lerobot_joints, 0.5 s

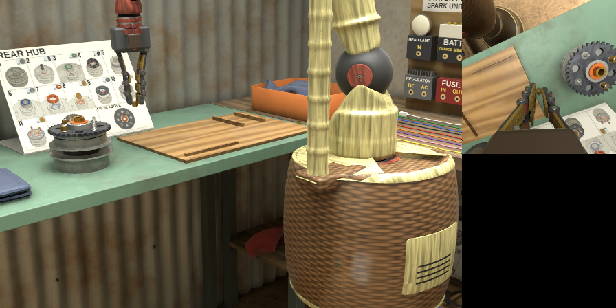R joints -35 12 24 85 -1 59 -131, 511 338 997, -1 -2 -100, 23 97 -2, 13. Torso joints 152. Base. Camera -975 1071 1306, 79 -55 -27, -57 -82 -1
{"j1.pos": -35.3, "j2.pos": 12.1, "j3.pos": 24.0, "j4.pos": 85.4, "j5.pos": -0.6, "j6.pos": 59.0, "j7.pos": -131.0, "grip.pos": 10, "t1.pos": 152.1, "forward.pos": 0.0, "left.pos": 0.0, "turn_left.pos": 0.0}

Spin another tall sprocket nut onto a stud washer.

{"j1.pos": -42.9, "j2.pos": 22.6, "j3.pos": 20.6, "j4.pos": 73.7, "j5.pos": -0.6, "j6.pos": 63.2, "j7.pos": -130.2, "grip.pos": 7, "t1.pos": 152.1, "forward.pos": 0.0, "left.pos": 0.0, "turn_left.pos": 0.0}
